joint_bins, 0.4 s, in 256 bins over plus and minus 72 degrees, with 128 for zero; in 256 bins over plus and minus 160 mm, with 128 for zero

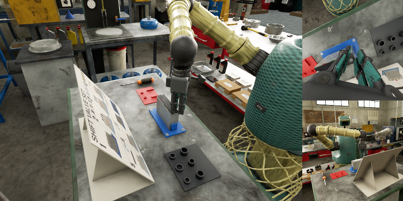R joints 127 28 70 108 -58 -80 -76, 631 10 124, -2 1 -100, 54 84 0, 20. Torso joints 481. Camera 876 511 554, -21 -78 -59, -97 26 1

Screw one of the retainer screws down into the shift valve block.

119 131 139 129 121 118 53 45 127
